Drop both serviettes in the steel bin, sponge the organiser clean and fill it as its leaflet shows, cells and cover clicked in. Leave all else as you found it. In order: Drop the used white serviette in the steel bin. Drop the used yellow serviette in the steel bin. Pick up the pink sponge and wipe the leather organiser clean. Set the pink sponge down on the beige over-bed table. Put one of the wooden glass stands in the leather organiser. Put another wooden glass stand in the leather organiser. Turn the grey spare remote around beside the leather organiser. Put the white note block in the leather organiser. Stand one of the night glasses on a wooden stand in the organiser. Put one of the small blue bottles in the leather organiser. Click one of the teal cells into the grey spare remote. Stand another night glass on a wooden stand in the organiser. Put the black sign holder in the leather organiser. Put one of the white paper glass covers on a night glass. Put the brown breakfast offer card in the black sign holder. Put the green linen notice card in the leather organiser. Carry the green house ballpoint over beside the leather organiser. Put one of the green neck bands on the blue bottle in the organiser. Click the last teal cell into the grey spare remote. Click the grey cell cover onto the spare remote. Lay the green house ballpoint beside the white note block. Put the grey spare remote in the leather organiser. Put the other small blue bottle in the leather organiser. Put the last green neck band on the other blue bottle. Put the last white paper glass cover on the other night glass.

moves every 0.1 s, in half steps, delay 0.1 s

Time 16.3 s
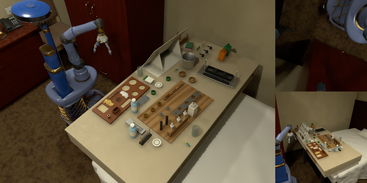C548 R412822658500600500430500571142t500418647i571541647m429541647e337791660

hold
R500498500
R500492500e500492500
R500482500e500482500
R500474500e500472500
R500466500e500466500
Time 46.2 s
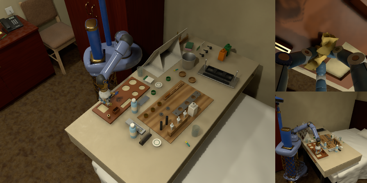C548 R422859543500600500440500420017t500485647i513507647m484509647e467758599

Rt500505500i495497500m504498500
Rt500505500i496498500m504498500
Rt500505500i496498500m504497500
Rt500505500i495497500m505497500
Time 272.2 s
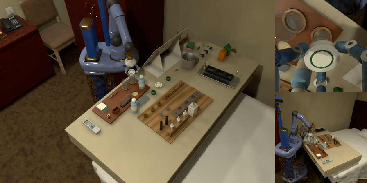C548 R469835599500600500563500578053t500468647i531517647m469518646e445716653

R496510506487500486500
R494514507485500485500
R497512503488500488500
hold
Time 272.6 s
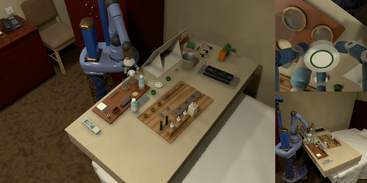C548 R469837600507599493563501578053t500468647i531517647m469518646e442716656

hold
hold
Rt500502500i496498499m503499500
Rt500499500i499500500m501500500
Ri501500500m499500500
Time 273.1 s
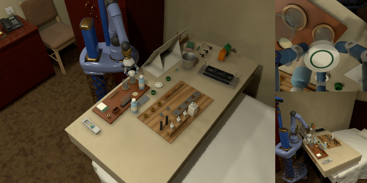C548 R469838600510599490563501578054t500467647i531517647m468518646e441716657

Rt500498500i502501500m499501500
Rt500498500i502501500m498501500
Rt500497500i502502500m498502500
Rt500491500i506504500m493504500
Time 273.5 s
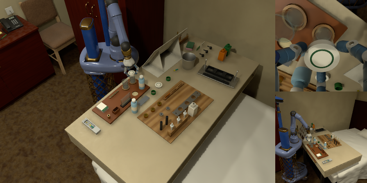C548 R469838600510599490563501578059t500465647i533519647m466520647e441716657

Rt500491500m494503500
Rm497502500
hold
hold
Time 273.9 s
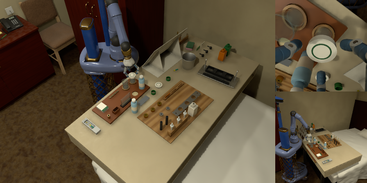C548 R469838600510599490563501578073t500455647i538522647m461523647e441716657

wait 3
R502494499
R505484502t500503500i497499500m502498500
R517468508502502499500t500509500i492496500m507495500
R531452515t500512500i489494500m510494500
R550434524502504499500t500513500i489493500m510494500
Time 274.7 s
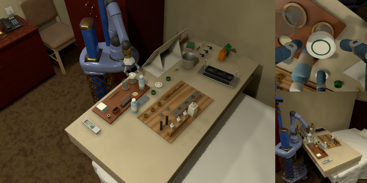C548 R471834601510599491564501577068t500459647i536521647m463521647e440716660

R565422533504506498500t500513500i489493500m511494500
R575414537505506498500t500513500i489493500m510494500
R579412540507506497500t500506500i495497500m510494500
R577414543507506497500t500505500i494497500m505497500
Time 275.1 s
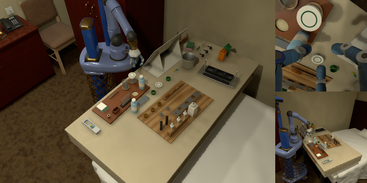C548 R483818607511599492567499575037t500475647i523513647m476514647e434716669

R579414546505508498500m504498500
R583424549506508499500t500505498i494497497m503498498
R588434556508508499500t500501500i498499500m502499500
R593450562509508496500
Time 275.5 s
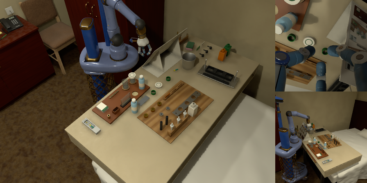C548 R500800616511599494571496570024t500480647i517510647m482510646e433717670

R597466567509510496500i501500501
R599478572509510496500
R597486578508510499500
R594492581508510499500
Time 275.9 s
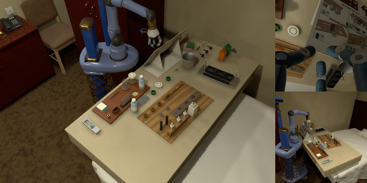C548 R521792630512599498576492565023t500480647i517509647m483510647e440716665

R594496586509510496500
R591498589509510496500
R588498592509510496500
R585500594509510496500
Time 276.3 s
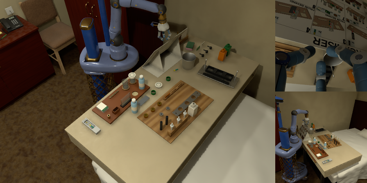C548 R540790648513599502581488558023t500480647i517509647m483510647e453717658

R582502597509512496500e575520476
R579504601510512498500e578526483
R574504601510510498500
R572506604507510497500
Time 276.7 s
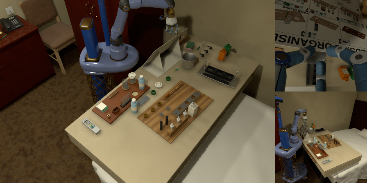C548 R558790669514599507585484550023t500480647i517509647m483510647e469721654

R569508608507510497500
R563510610510510498500
R561514611510510498500
R555524607508510499500
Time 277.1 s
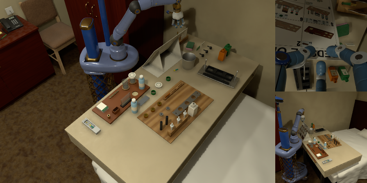C548 R572792692515598511588482543023t500480647i517509647m483510647e486729658

R550538605508510499500
R544554601507510497500
R540568596507508497500
R537576595506508499500
